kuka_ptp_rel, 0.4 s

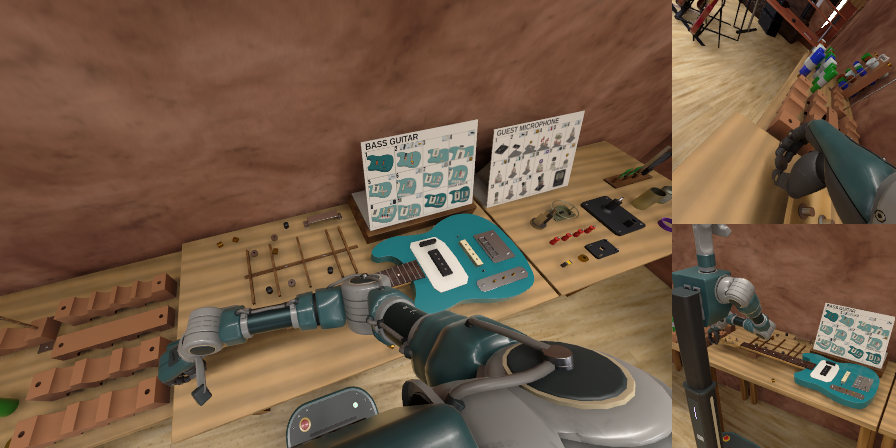R joints 38 -2 -86 82 44 -51 -10, 302 286 63, 0 0 -100, -2 100 0, 16, tips 15 32 124, 24 63 125, 6 62 125, -10 41 57, -22 42 51. Torso joints 856. Base. Head -17 53. Camera 124 -21 769, 58 -18 -80, -30 -95 0

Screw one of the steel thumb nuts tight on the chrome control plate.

PTP_REL {A1 2.81, A2 15.15, A3 3.38, A4 20.28, A5 1.62, A6 -6.03, A7 4.49}
GRIP(1.1)
SET_ring({ring_x 0.4, ring_y 1.5, ring_z -1.1})
